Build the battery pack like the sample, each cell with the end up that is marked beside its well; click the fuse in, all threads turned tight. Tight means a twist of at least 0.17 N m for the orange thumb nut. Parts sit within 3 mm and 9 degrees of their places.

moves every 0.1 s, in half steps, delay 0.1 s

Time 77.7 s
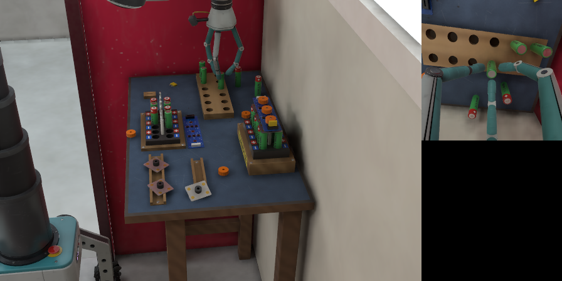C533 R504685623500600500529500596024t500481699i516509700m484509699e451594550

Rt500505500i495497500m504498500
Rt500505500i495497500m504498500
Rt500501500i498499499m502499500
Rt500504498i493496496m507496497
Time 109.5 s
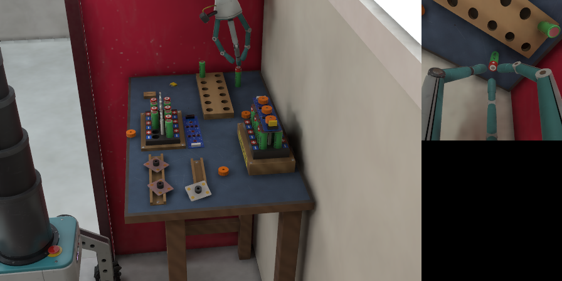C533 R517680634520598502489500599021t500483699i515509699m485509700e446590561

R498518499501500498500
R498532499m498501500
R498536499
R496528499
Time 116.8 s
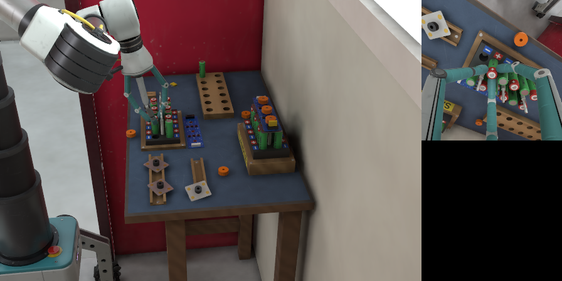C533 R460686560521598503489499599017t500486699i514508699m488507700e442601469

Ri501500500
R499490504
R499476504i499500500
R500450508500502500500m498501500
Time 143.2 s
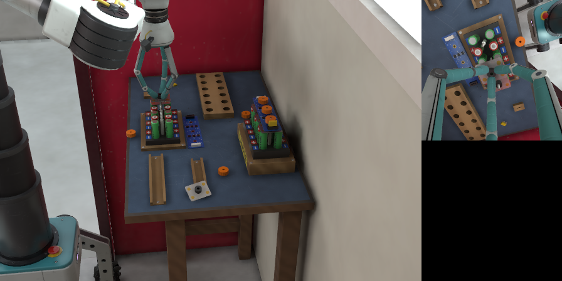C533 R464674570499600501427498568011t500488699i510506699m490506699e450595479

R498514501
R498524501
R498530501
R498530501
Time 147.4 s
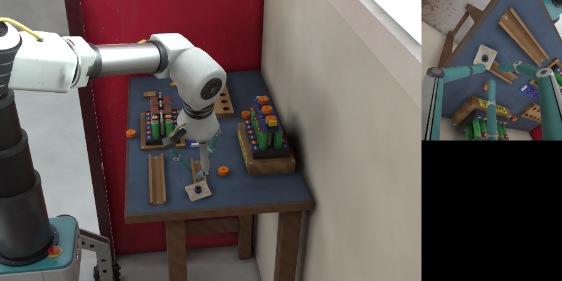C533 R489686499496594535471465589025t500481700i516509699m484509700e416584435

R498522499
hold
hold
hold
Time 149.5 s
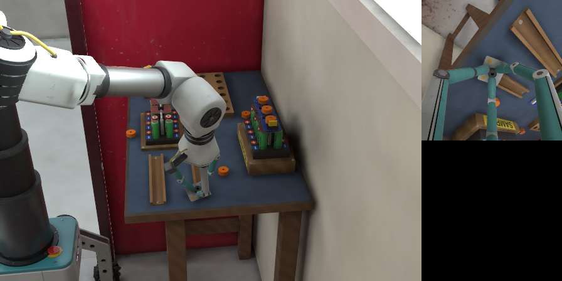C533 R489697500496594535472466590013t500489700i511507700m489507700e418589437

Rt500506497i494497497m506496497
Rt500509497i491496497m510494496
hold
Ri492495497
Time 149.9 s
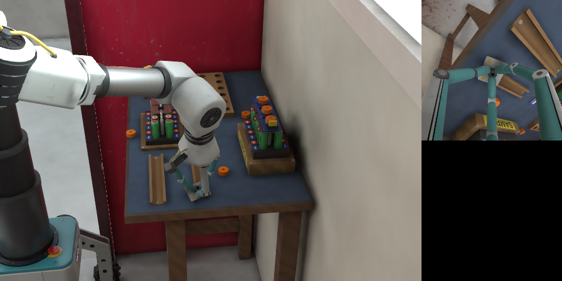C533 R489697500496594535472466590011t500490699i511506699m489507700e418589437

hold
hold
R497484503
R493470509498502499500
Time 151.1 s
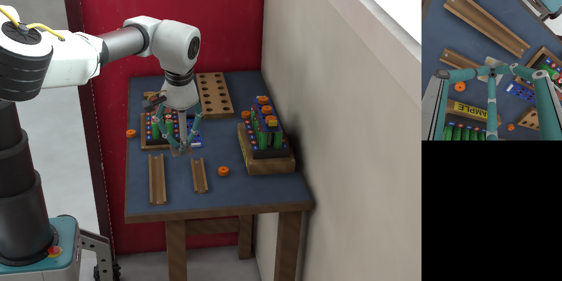C533 R477681528498598518485482597011t500490699i510507699m489507700e425589444

R452454615481516501500
R452454615482516499500
R452458613482516499500
R454466606484516500500
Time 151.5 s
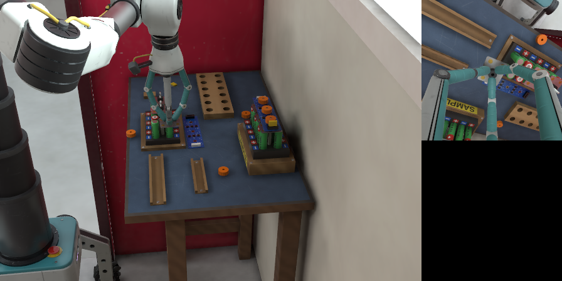C533 R469674547500600507494493600011t500490699i510507699m489507700e437593457

R466484580485512500500
R477500552
R487508525
hold
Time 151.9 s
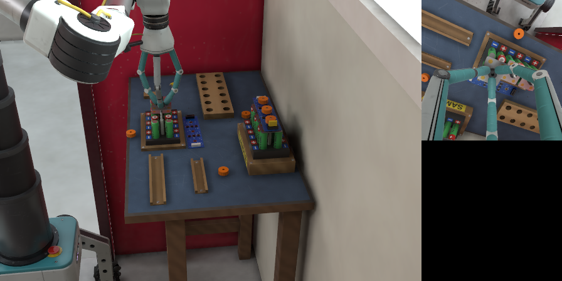C533 R465673558500600500500500600011t500490699i510507699m489507700e444596469

hold
hold
Rt500506498i492495497
hold
R498498499501500496500
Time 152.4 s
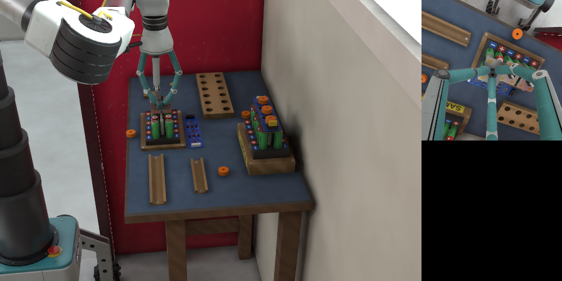C533 R465674558500600500500500600011t500490699i510507699m489507700e444597469

R499500498506500493500
R497502497508500492500
R497504497
hold
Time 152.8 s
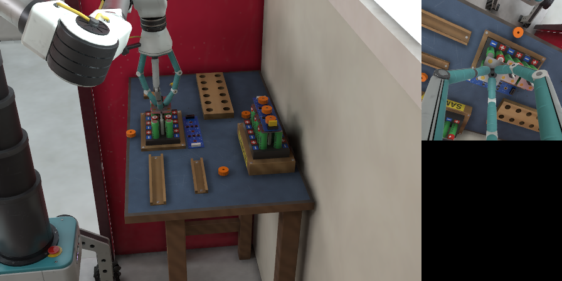C533 R465674557503600504500496600011t500490699i510507699m489507700e442597466

R499502502
R499506504
R497516503
R498526501i492496497m511494496
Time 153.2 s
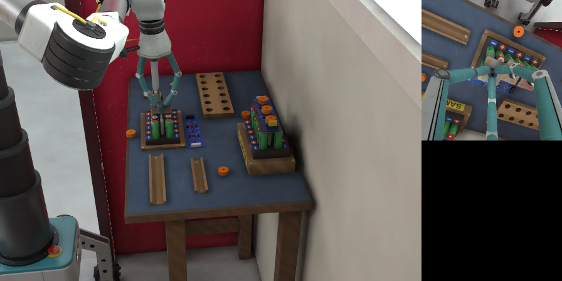C533 R465675557504600504500496600011t500490699i510507699m489507700e441598466

R498530501
R498528501
R498524501
R498516501
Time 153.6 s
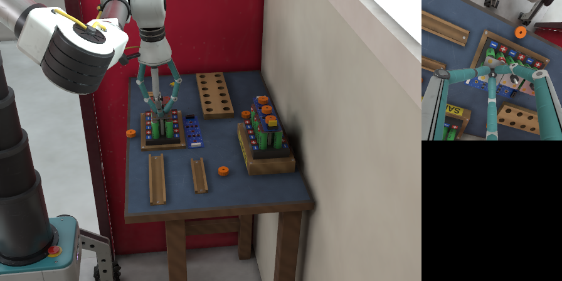C533 R465680557503600504500496600011t500490699i510507699m489507700e440600466

hold
R498502501
hold
hold
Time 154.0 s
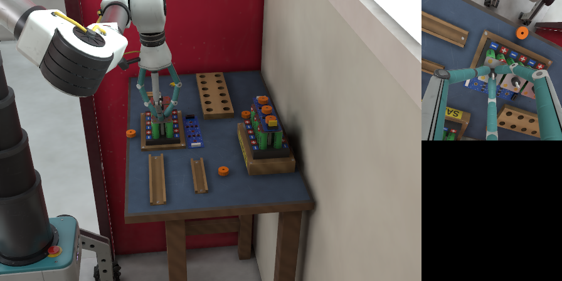C533 R465682557504600504500496600011t500490699i510507699m489507700e440601466

hold
Rt500503499i496498499m505497498
Rt500499500i500500501m500500501
Ri501500500m499500500
Rt500499500i501501500m499501500
Rt500498500i502501499m498501499
Rt500497500i502501500
Rt500492500i505502500m496502500
Rt500492500i503502500m497501500
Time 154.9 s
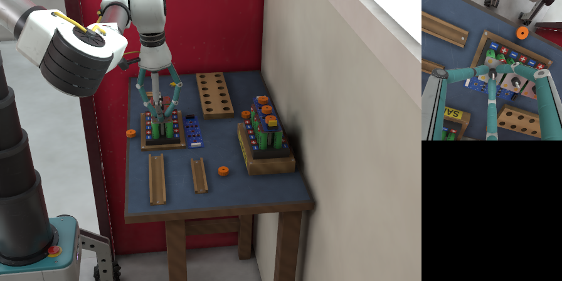C533 R465682557504600504500496600018t500486699i513508699m486509700e440601466

Rt500493500i502501500
Rt500497500
R497490503t500501500
R497476503
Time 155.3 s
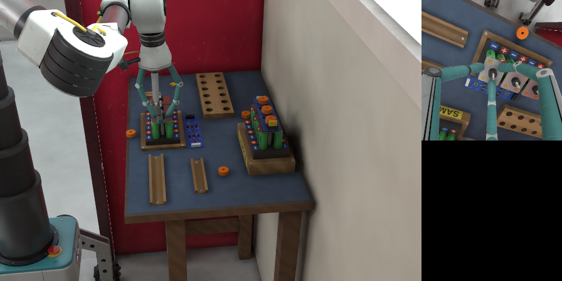C533 R465682557504600504500496600027t500478699i516510699m483510700e440601466

R505460505500512500500t500502500e509478498
R516450511499530502500
R530460519499556504500
R540486528498580506500
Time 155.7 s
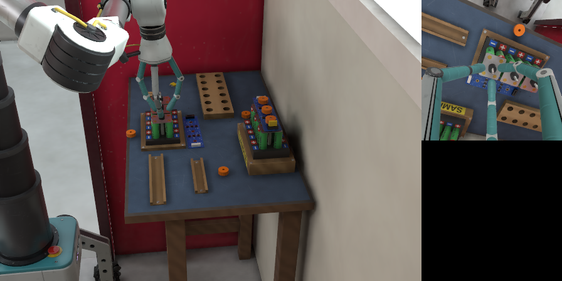C533 R467676558504600504510496599025t500481699i516510699m483510700e442598468

R549508532498598506500
R553520533499606504500
R555524534499608504500
R555526534499608502500e508532552
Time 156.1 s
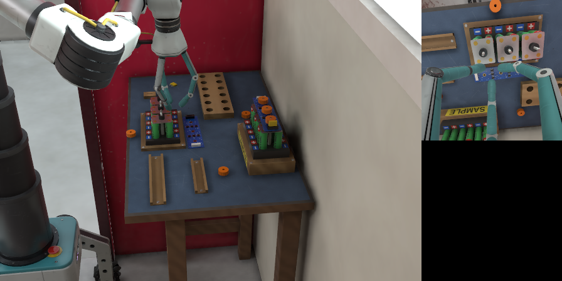C533 R475677563502600502562498578025t500481699i516510699m483510700e445604477

R551536533499604502500
R550550530498598501500
R537558525498578501500
R521556514498548499500
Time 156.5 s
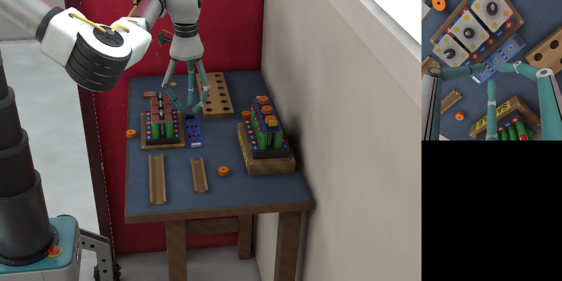C533 R484684568500600500596500528025t500481699i516510699m483510700e445610487

R509540507
R501522502501506498500
R499506502
R498500501
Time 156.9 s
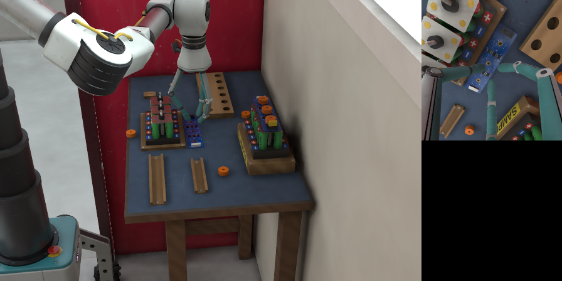C533 R487691569500600500599500514025t500481699i516510699m483510700e444613489

hold
hold
R496504501t500504500i496497500m505497500
R496512501
R496516501t500504500i496497500m505497500
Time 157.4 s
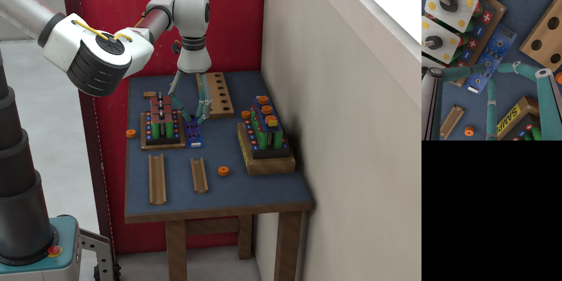C533 R486692569500600500599500514018t500484699i513507699m487508700e444613488

R498516501t500504500i496498500m505497500
R498516501t500504500i496498500m505497500
R499514502t500504500i496498500m505497500
R499514502t500504500i496498500m505497500
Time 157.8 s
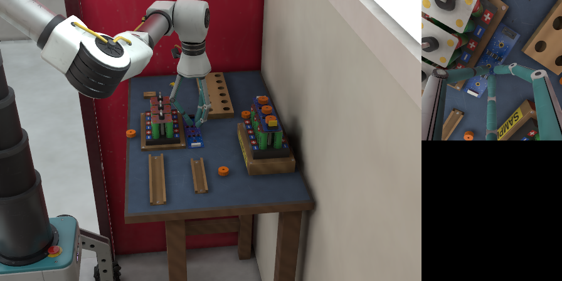C533 R486695569500600500599500514006t500489699i508505699m493504700e443614489

R499512502t500504500i496498500m505497500
R498512501t500504500i496498500
R498510501t500504500i496498500
R498508501t500505500
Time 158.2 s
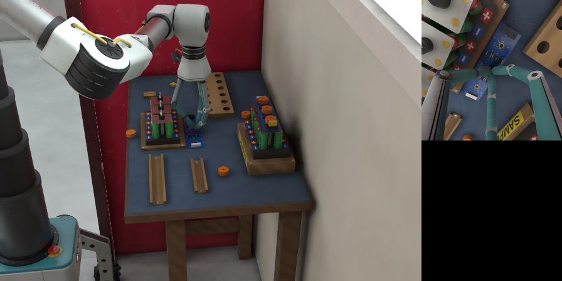C533 R486698569500600500599500514000t500493700i506503700m495503701e443615489

R498506501t500504498i493496497m507496497
R498504501t500505498i492495497m508495497
Rt500505498i492495497
Rm508496497
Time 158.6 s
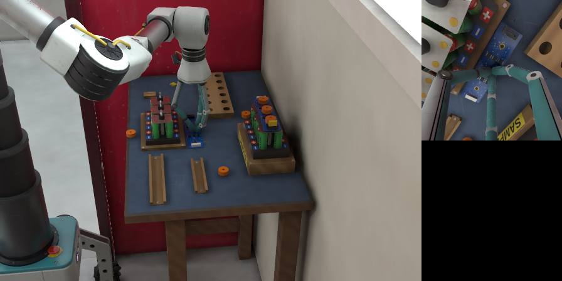C533 R486699569500600500599500514000t500494700i505502700m496502701e442616490

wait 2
R500498500
R501500496
R503500488
R505500481i493496497m507496497
R509500475t500505498
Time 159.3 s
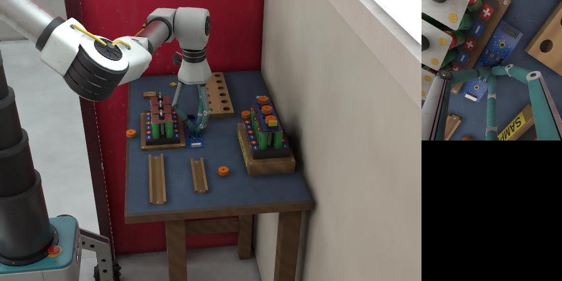C533 R487699568500600500599500514000t500494700i505502700m496502700e442616488

R512500472
R515500475
R518500478m506496497
R519500484t500505498
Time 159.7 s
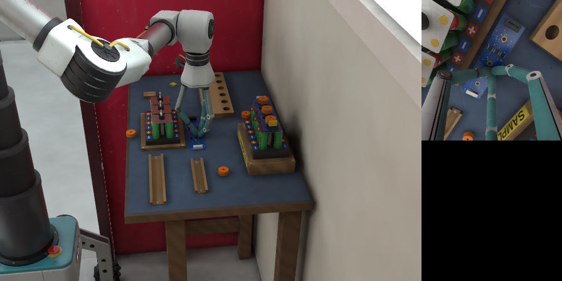C533 R490699563500600500599500514000t500494699i505502700m496502700e442615486

R517500490500500500500
R512500495t500505498i494497497
hold
Rt500505498
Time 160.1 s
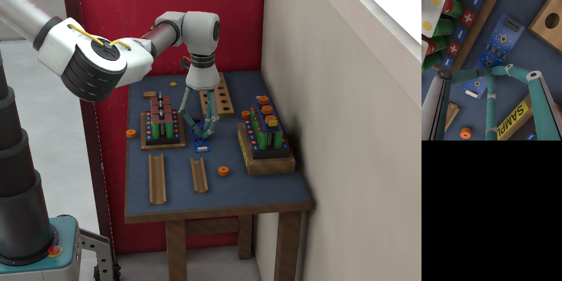C533 R492699561500600500599500514000t500493699i505502700m496502700e442614486

hold
Rt500504499
hold
R499498502i494497498m505497498
R499494502t500496499i502501499m497502499
R499490502t500482500i516509500m483510500
R499486502t500473500i525514500m475515500
R498484501t500479500i521513500m478513500
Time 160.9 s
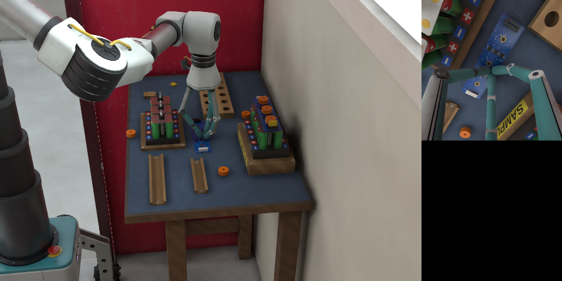C533 R493699561500600500599500514023t500480699i515507699m486508699e442614485

R497484503m489507500
R496482505t500498500
R495478509
R495474511i499500500
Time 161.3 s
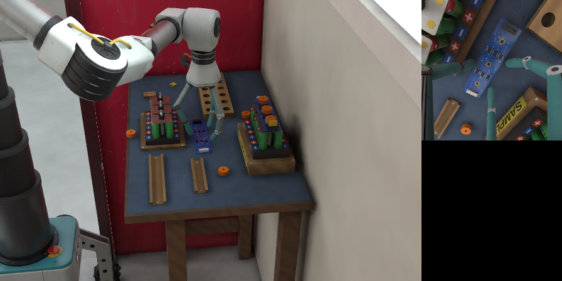C533 R492696562500600500599500514058t500465699i531517699m469518700e443613485

R494472513
R494474513500498500500t500501500m501500500
R493482511
R495490509
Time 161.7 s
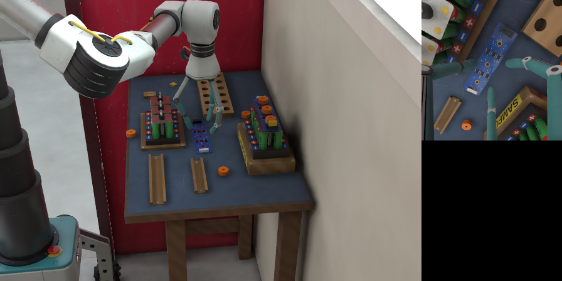C533 R492692563500600500599500514057t500465699i530517699m470518700e444612486

R496498507
R496502505
R496506505
R496508505
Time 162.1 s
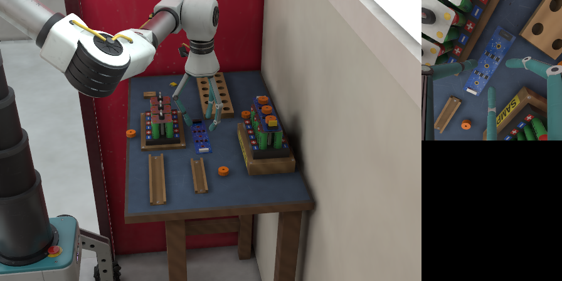C533 R491692564500600500599500515056t500466699i530517699m470518700e444612486

hold
hold
hold
hold
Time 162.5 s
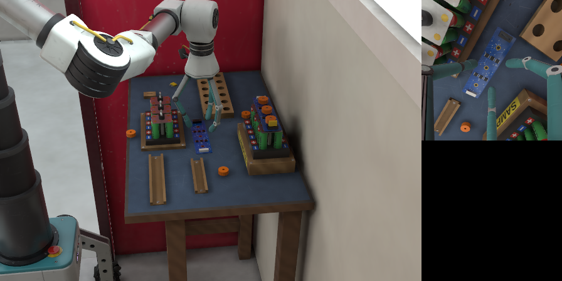C533 R491693565500600500599500515056t500466699i530517699m470518700e444613487

R499504496
R502510492500502500500
R502514492
R501518496
R498526499
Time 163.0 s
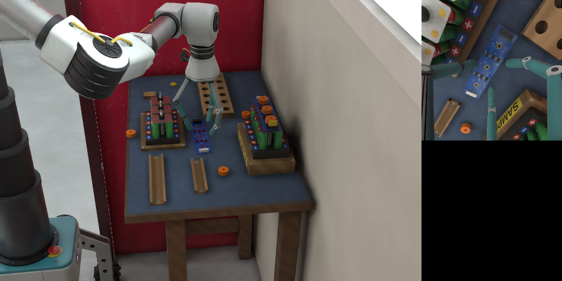C533 R492695564500600500599500514056t500466699i530517699m470518700e443614487

R498532501
R498524501
hold
R498502501
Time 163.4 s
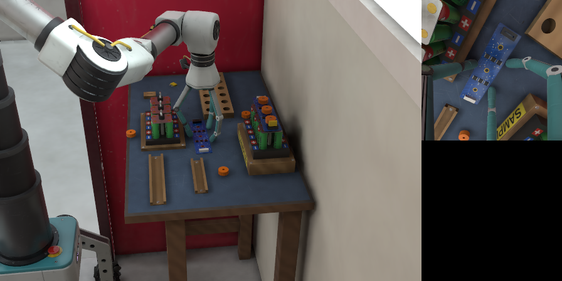C533 R492700563500600500599500514056t500466699i530517699m470517699e442615487

hold
hold
R498502501
R498504501
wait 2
Rt500505500i495498500m504497500
Rt500510500i491495500m508495500
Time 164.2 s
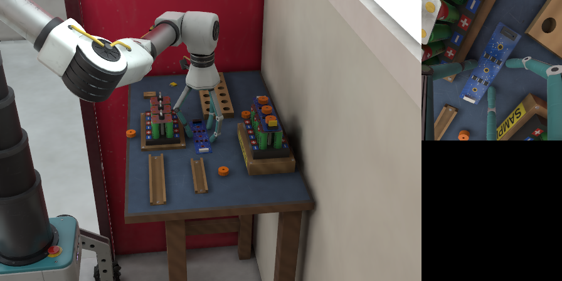C533 R492700563501600500599499514055t500467699i530517699m471517699e442615487

Rt500503499i495498499m505497499
Rt500505499i492495498m511494498
Rt500508497i489493496m515491496
Rt500508498i490493497m513492497
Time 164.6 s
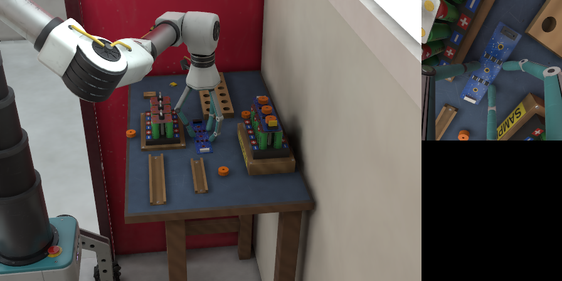C533 R492700563500600500599500514041t500471698i521515698m479515698e442615488

hold
R495502503
hold
hold
R497486503
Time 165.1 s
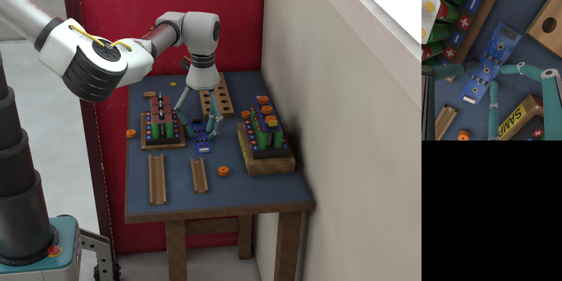C533 R492700563500600500599500514035t500471698i516514697m484515697e442615488

R495464503500498500500e509482490
R498424501500496500500e515466483
R496394501500488500500e520454479
R487378503500466500500
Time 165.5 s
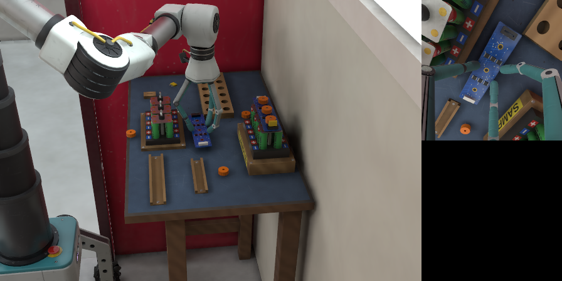C533 R492690564500600500599500517035t500470698i516514697m484514697e444611485

R478384506500440500500
R467416507500414500500
R462450508498398499500
R459478507498390499500
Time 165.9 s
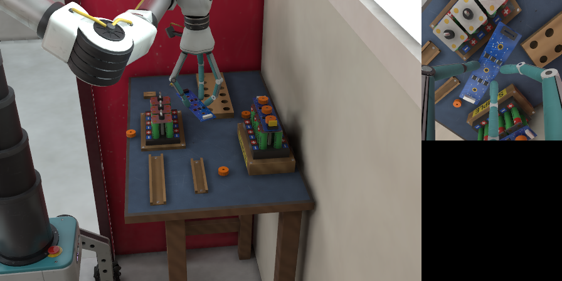C533 R487675565500600500582499557035t500470698i516514697m484514697e447603482

R461488508498386499500
R459492507499384502500e508472486
R458494509499384502500e508470486
R458494509499386502500
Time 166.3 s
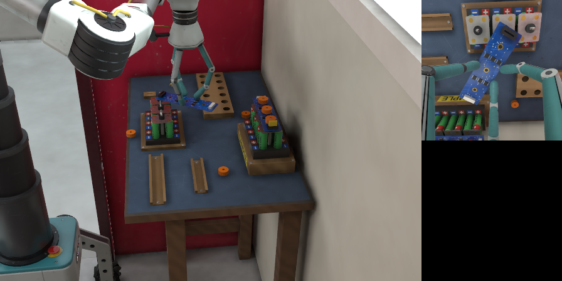C533 R481673566500600500527500596035t500470698i516514697m484514697e449599480

R458494509500386500500
R458494509500384500500
R458494509500384500500
R459494507500384500500
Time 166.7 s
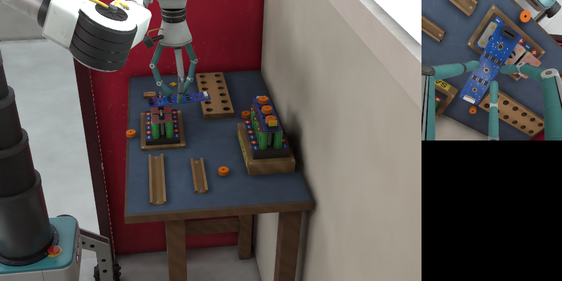C533 R474672567500600500460500591035t500470698i516514697m484514697e450595479

R461494508500386500500
R461492508500386500500e507474496
R458492509500384500500e509472498
R458494509500386500500e509472498
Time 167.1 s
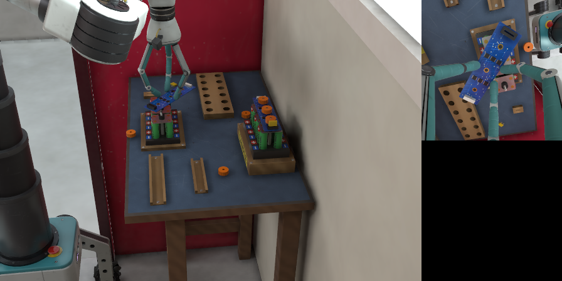C533 R467672568500600500411500545035t500470698i516514697m484514697e451591479

R460498510500394500500
R469510506500418500500
R480520505500448500500
R489518503500474500500
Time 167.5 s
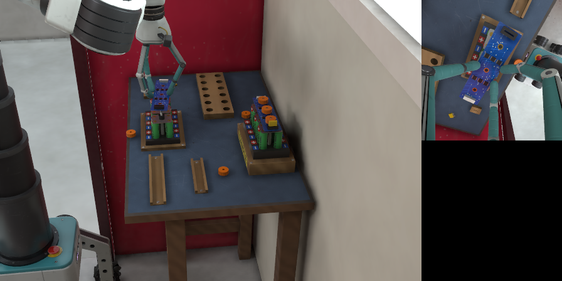C533 R462673569500600500400500494035t500470698i516514697m484514697e452589479

R495510503
hold
hold
hold
hold
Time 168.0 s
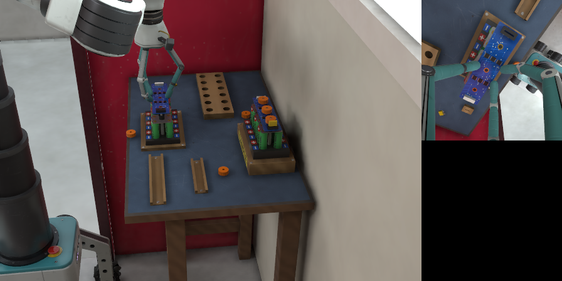C533 R461675569500600500401500490035t500470698i516514697m484514697e452589479

R500502500
R500506500
R500510500
R498512501
R498512501
